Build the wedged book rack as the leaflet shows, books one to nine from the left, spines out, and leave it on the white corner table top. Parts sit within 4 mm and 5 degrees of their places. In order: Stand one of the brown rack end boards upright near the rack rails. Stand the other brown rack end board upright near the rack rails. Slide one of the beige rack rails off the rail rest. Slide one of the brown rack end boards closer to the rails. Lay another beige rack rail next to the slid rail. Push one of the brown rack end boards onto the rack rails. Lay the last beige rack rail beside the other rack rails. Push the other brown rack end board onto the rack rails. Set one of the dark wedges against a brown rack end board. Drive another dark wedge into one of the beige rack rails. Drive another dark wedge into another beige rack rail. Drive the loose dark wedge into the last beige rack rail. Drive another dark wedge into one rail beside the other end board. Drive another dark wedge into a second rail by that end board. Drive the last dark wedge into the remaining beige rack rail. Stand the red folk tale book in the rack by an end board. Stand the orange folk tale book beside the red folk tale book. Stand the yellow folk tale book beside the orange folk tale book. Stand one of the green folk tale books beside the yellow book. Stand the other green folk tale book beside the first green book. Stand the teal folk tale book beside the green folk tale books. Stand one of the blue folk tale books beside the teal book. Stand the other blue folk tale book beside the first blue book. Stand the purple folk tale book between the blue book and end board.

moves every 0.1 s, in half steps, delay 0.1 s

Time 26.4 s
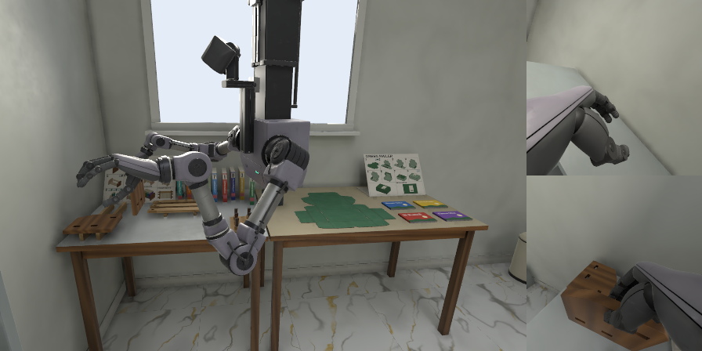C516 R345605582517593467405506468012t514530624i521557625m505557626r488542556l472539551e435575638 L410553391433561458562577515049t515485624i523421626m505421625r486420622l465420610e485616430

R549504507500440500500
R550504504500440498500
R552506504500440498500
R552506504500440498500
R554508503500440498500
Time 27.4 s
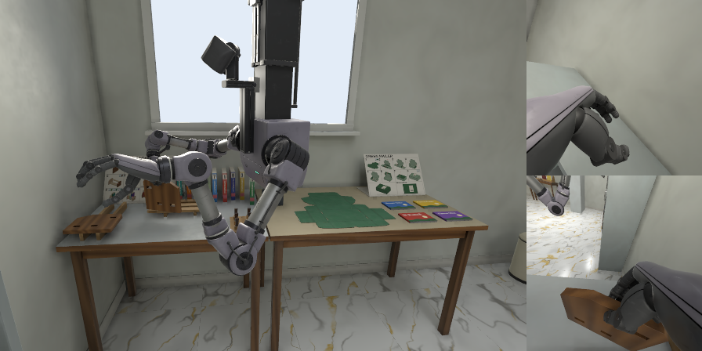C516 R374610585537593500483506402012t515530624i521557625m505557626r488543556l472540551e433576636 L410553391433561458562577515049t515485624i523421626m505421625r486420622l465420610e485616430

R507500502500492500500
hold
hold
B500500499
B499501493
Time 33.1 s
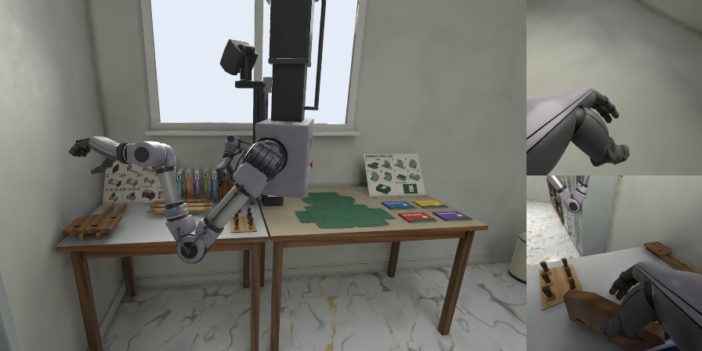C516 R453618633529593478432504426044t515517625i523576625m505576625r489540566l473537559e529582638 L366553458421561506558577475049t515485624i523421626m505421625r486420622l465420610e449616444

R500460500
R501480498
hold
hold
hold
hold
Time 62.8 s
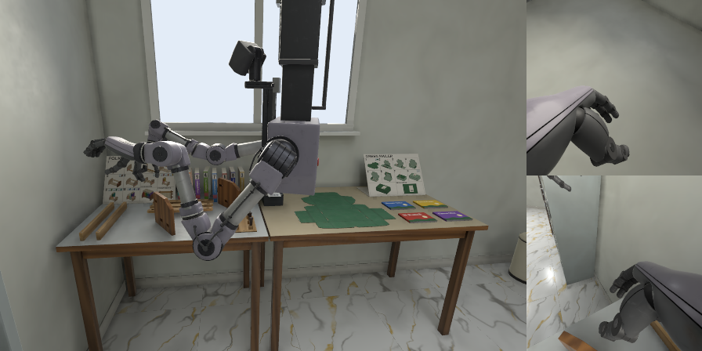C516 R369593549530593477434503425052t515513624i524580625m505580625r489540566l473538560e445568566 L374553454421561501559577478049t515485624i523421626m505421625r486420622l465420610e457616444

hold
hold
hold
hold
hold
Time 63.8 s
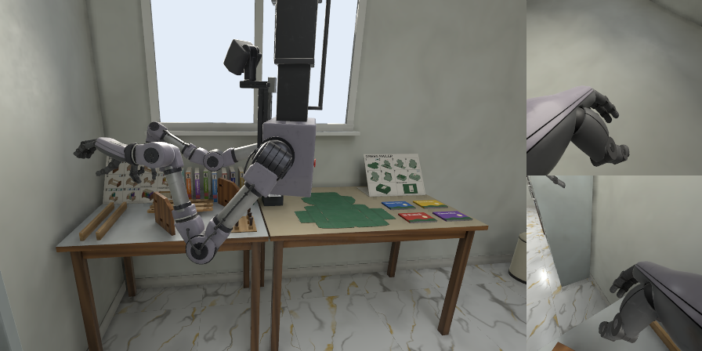C516 R372596552527593474425503434052t515513624i524580625m505580625r489540566l473538560e450584566 L373553453421561502560577478049t515485624i523421626m505421625r486420622l465420610e457616443

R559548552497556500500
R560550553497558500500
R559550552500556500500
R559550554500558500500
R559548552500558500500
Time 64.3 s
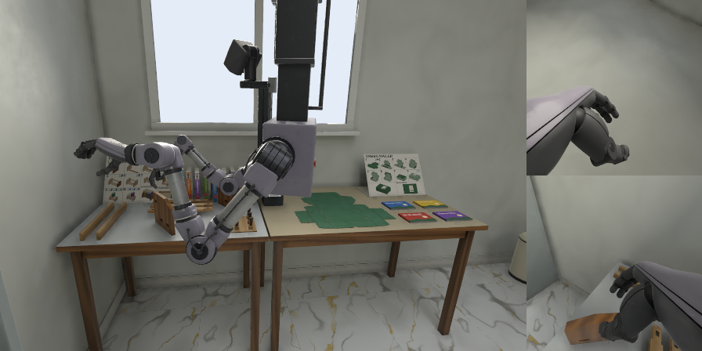C516 R387608565508593463402501481052t515513624i524580625m505580625r489540566l473538560e471612567 L373553453421561502560577478049t515485624i523421626m505421625r486420622l465420610e457616443

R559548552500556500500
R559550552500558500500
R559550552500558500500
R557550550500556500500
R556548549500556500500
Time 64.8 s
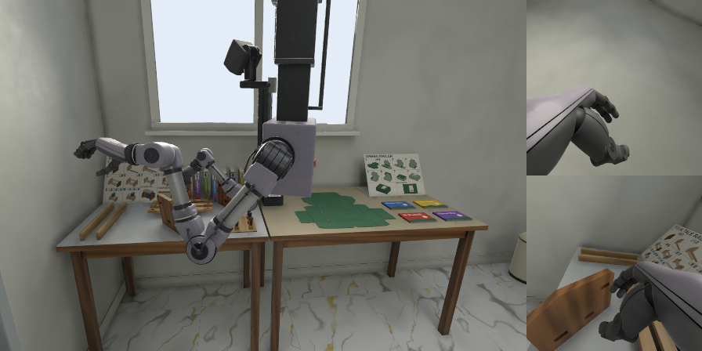C516 R402621580486592464407500536052t515513624i524580625m505580625r489540566l473538560e494627564 L373553453421561502560577478049t515485624i523421626m505421625r486420622l465420610e457616443

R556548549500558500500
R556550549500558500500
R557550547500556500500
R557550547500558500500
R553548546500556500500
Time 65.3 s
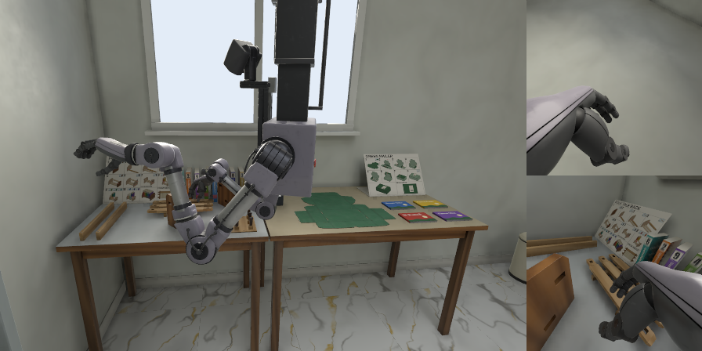C516 R417634594469592475438500579052t515513624i524580625m505580625r489540566l473538560e513633558 L373553453421561502560577478049t515485624i523421626m505421625r486420622l465420610e457616443

R550546543500552500500
R537534534501540501500
R523524522503526500500
R512514511501514499500
hold
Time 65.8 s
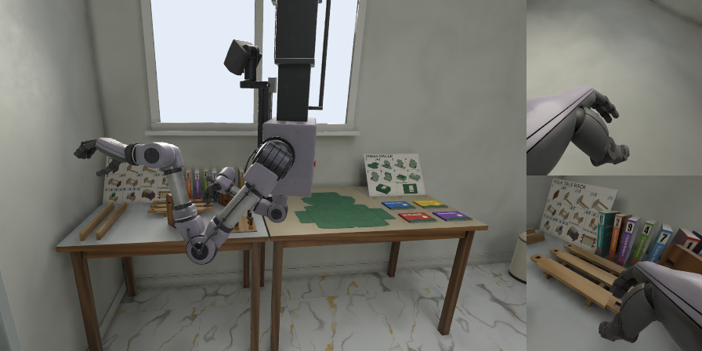C516 R427643603461591489471500596052t515513624i524580625m505580625r489540566l473538560e522634557 L373553453421561502560577478049t515485624i523421626m505421625r486420622l465420610e457616443

hold
hold
R500520500
R501536499
R501534499
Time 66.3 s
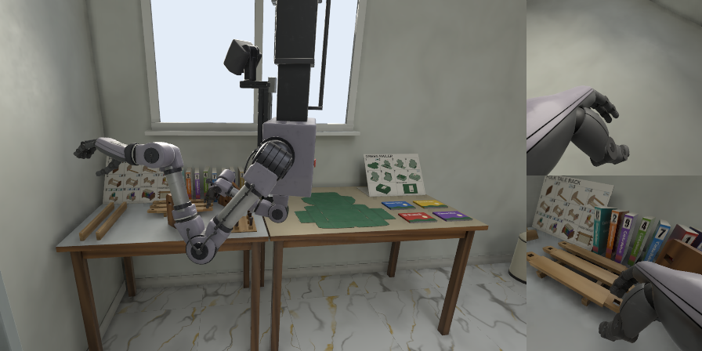C516 R427647603461591489472500596052t515513624i524580625m505580625r489540566l473538560e524634556 L373553453421561502560577478049t515485624i523421626m505421625r486420622l465420610e457616443

R500524497499502501500
R498512485499508501500
R499504472500514500500
R497492470500514500500
R495484482500510500500
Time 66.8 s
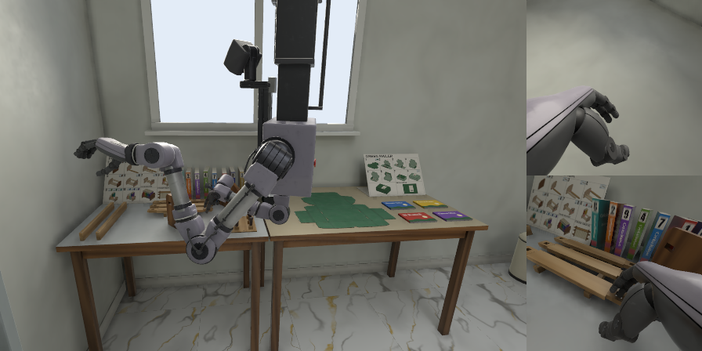C516 R427650599460591492480500598052t515513624i524580625m505581625r489540566l473538560e523633548 L373553452421561502560577478049t515485624i523421626m505421625r486420622l465420610e457616443

R475482501502510504500
R447484513503512511500
R420494521505518518500
R408502526505520521500
R424506523504516520500
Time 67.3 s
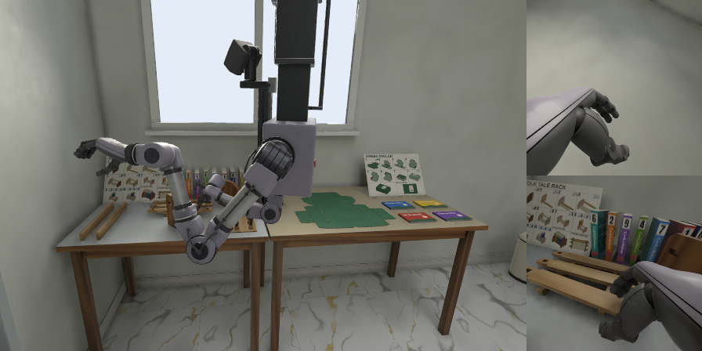C516 R411647602449586501494496600052t515513624i524580625m505581625r489540566l473538560e510632550 L373553453421561502560577478049t515485624i523421626m505421625r486420622l465420610e457616443

R448504518503512514500
R475504509
hold
hold
hold
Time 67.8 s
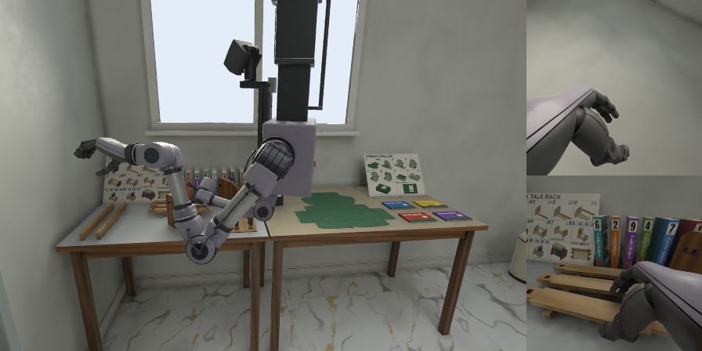C516 R404648605444583505500494600052t515513624i524580625m505581625r489540566l473538560e505631552 L373553453421561502560577478049t515485624i523421626m505421625r486420622l465420610e457616443

hold
R499514504500496497500
R497530509500494494500
R499534507
R500530503500498497500
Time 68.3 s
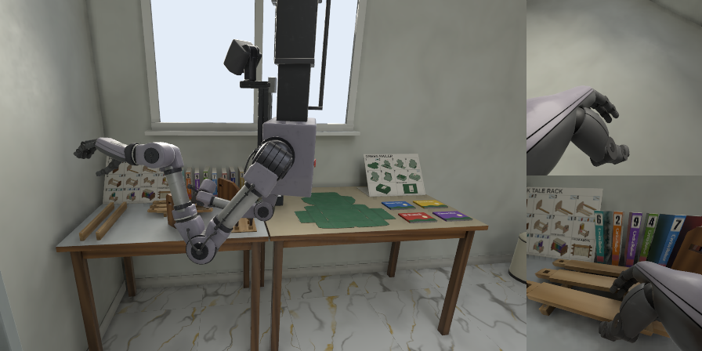C516 R403653606446584503497494600052t515513624i524580625m505581625r489540566l473538560e506631554 L373553453421561502560577478049t515485624i523421626m505421625r486420622l465420610e457616443

R501518499
hold
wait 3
Rt500502500i500498500m500498500
Rt500505500i500495500m500495500
hold
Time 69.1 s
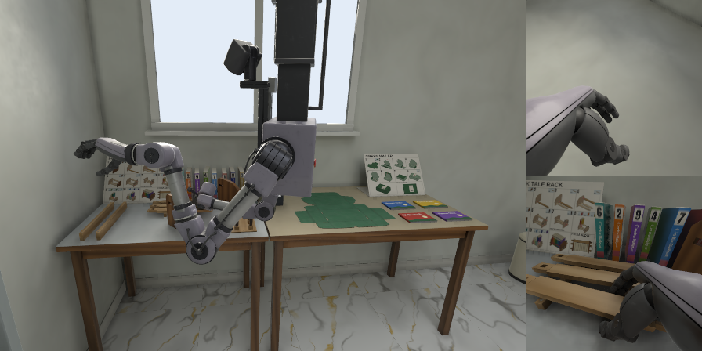C516 R404655606447585503496494600049t515515624i523578625m505578625r489540566l473538560e507631554 L373553453421561502560577478049t515485624i523421626m505421625r486420622l465420610e457616443

Rt500505500i500495500m500495500
Rt500504500i500495500m500495500
Rt500504500i500495500m500495500
Rt500504500i500495500m500495500
Rt500505499i500498499m500498499
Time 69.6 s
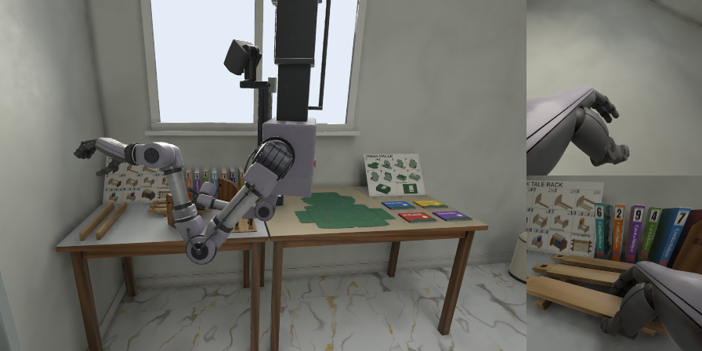C516 R403655606447585503496494600037t515520624i523572625m505572625r489540566l473538560e506631554 L373553453421561502560577478049t515485624i523421626m505421625r486420622l465420610e457616443

Rt501517496i499492498m500493497r500500498l500500498
Rt502529491i499487496m500488495r500500497
R500496500500500503500t503532490i499485496m500485495l500500497 L500502503499502499500
R506482500500500508500i499483496m500484495r500500497 L499512516494510497500
R517466499499498513500r500500497l500500498 L497526533488520495500
R542450498499494510500t504531490l500500498 L495544553478532491500
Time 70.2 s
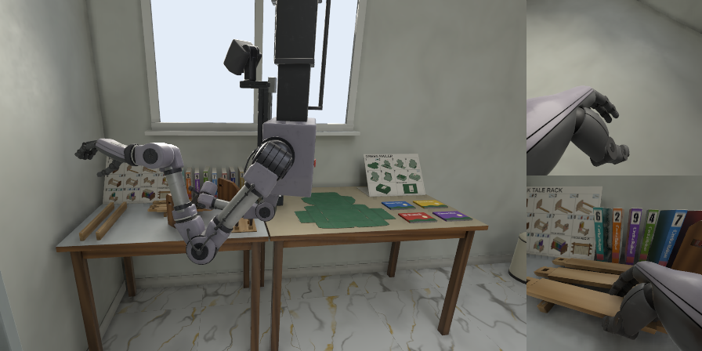C516 R405651606442582502496494600034t514522624i523571625m505571625r489540562l473538556e509632554 L373556456423563505559575470049t515485624i523421626m505421625r486420622l465420610e457616443

R569442502500488503500r500500497l500500498 L494558571471542487500
R589464501500476500500 L492564580470546486500
R598496501500464500500t504532489r500501497l500501498 L490566584470548486500
R589524492500454500500 L492566585468550484500
R570538483500448500500 L492564585468550484500
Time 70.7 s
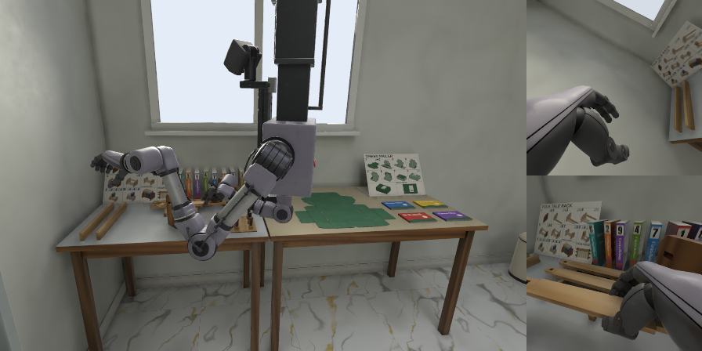C516 R427646604443581487470494595034t515522624i523571625m505571625r488541558l473539553e535634560 L371574478436576515545553428049t515485624i523421626m505421625r486420622l465420610e455616452

R557536477499450501500r500501499l500501498 L489564585468550484500
R551524474499454501500 L489566585468550484500
R540514477500464500500 L490566584470548486500
R526508483499474499500t498532489m500488496r500501499l500501499 L490564584471548484500
R514504491 L489562582468548484500
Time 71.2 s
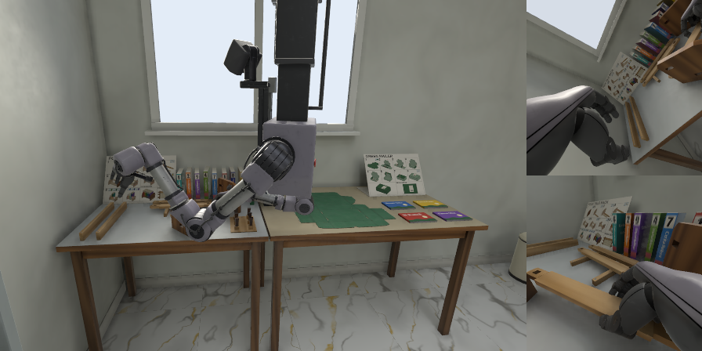C516 R440652598451581468438494579034t518522624i523571625m505569625r488542557l472540551e557629574 L369593501456588516510522403049t515485624i523421626m505421625r486420622l465420610e449607471

R504502498499494501500 L489562585470548486500
L490562584470546486500
L493558578471542487500
L497544560478534491500
L499532540486522495500
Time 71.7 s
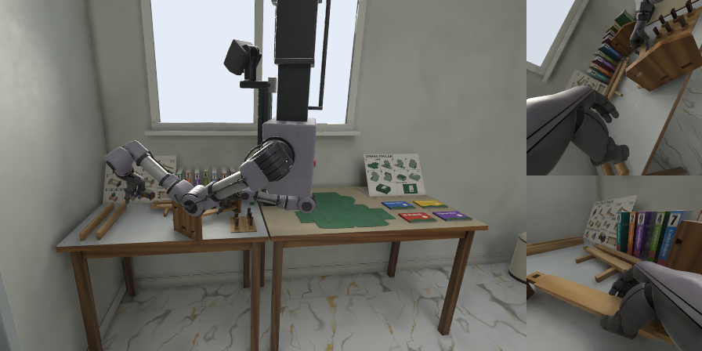C516 R440652597451581467437494577034t517522624i523571625m505570625r488543556l472540551e559628575 L367608522472596506471497404049t515485624i523421626m505421625r486420622l465420610e443591486

L499516518491510497500
Rt499532489 L500506506
hold
L500500500
hold
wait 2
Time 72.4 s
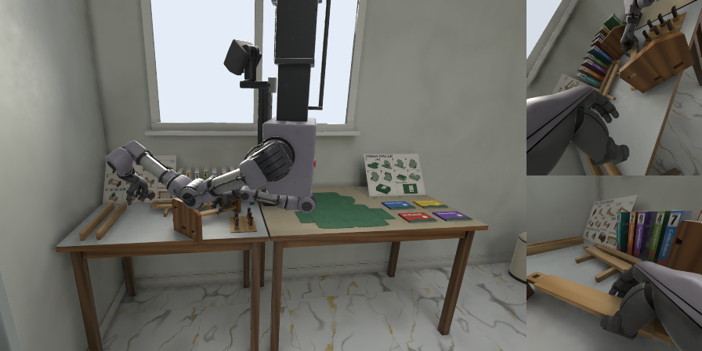C516 R440652597451581467437494577034t516522624i523571625m505570625r488543556l472540551e558628575 L367611524474596503466494406049t515485624i523421626m505421625r486420622l465420610e442589488

R499498499500496500500 B500500499
R496498499 B500501497
R494500500500496500500 B499502496
R493500499 B499504494
R491500498500494500500t499532489 B500505492
R487500496 B500505490
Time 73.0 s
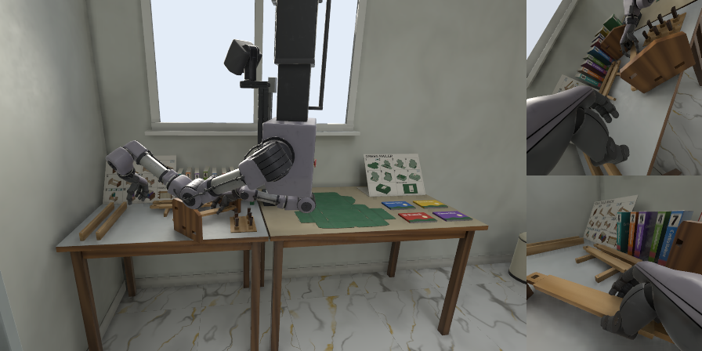C516 R440652597452581467437494577034t516522624i523571625m505570625r488543556l472540551e558628574 L368611526474596504465494407049t515485624i523421626m505421625r486420622l465420610e442589488

R484500497500494500500 B499506488
R484500497500492500500 B499507486
R484500497500492500500 B499508485
R481498497499492502500 B499509484
R477500497500490500500 B499510483
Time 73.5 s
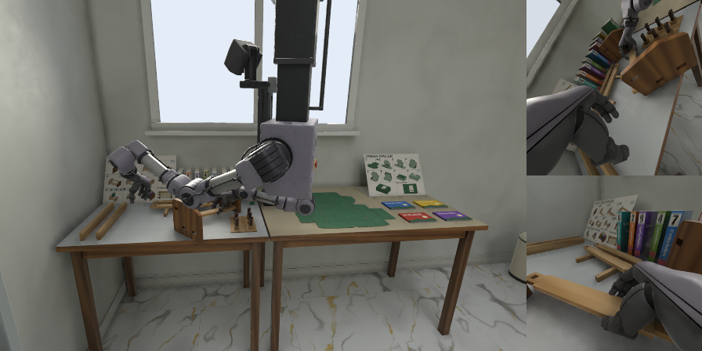C516 R440652597451581466437494577034t515522624i523571625m505570625r488543556l472540551e556630570 L369611530474596505460494408049t515485624i523421626m505421625r486420622l465420610e441589489

R477500497500490500500 B499510482
R475500496500490500500 B499510480
R475500496500490500500 B499511479
R474498496500490500500 B499512478
R473498493500490500500 B499512478
